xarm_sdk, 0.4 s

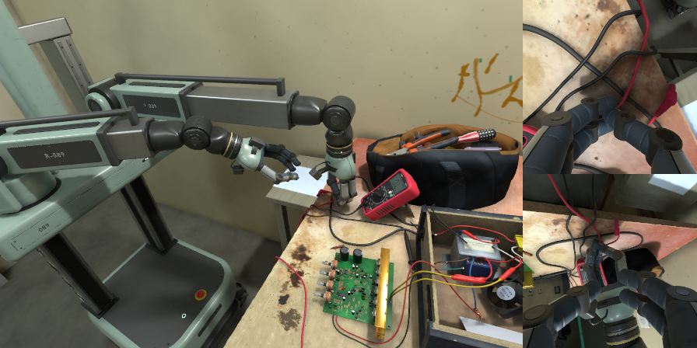R 620 198 876, 65 47 -59, -44 87 21, 17, tips 0 -18 146, 12 16 146, -12 17 146. L 721 252 767, 0 0 -100, -83 56 0, 0, tips 0 1 144, 12 -1 146, -12 0 145. Camera 933 -313 1288, -52 64 -56, 83 53 -17
right.set_servo_cartesian([620.2, 197.9, 876.0, 160.5, 51.2, -168.4])
right.set_gripper_position(117)
right.move_thumb(0.0, -17.8, 145.7)
right.move_index(11.5, 16.4, 146.2)
right.move_middle(-11.5, 17.0, 146.3)
left.set_servo_cartesian([720.8, 252.2, 767.3, 180.0, -0.1, -123.7])
left.set_gripper_position(0)
left.move_thumb(0.0, 1.0, 144.0)
left.move_index(11.5, -1.0, 145.8)
left.move_middle(-11.5, -0.4, 145.0)

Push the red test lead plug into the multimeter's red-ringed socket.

right.set_servo_cartesian([620.1, 197.9, 876.0, 160.5, 51.2, -168.4])
right.set_gripper_position(118)
right.move_thumb(0.0, -17.9, 145.8)
right.move_index(11.5, 15.9, 146.1)
right.move_middle(-11.5, 17.1, 146.2)
left.set_servo_cartesian([714.5, 251.9, 800.4, 184.1, -1.7, -117.8])
left.move_thumb(0.0, -20.0, 130.4)
left.move_index(11.5, 17.2, 135.5)
left.move_middle(-11.5, 16.1, 136.0)
